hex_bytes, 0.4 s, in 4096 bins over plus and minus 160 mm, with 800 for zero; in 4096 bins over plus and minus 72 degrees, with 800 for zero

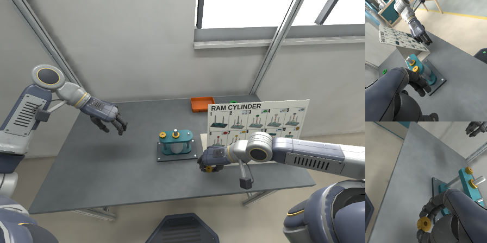R 108 563 217, 0 100 0, -97 0 26, 20, tips 14 29 124, 23 64 126, 5 64 125, -10 43 55, -22 42 51. L -263 431 316, 0 100 0, -100 0 8, 40, tips 15 -20 124, 23 -74 126, 6 -74 125, -10 -40 66, -21 -39 60. Base. Head -5 50. Camera 646, 0 77 64, 100 0 0

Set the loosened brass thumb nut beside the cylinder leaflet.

85B76CAC8800800800F2C80080080080080080080080080080080080080080080078862C82480280296A968800800800800800800800800800800800800800800800800800800800800
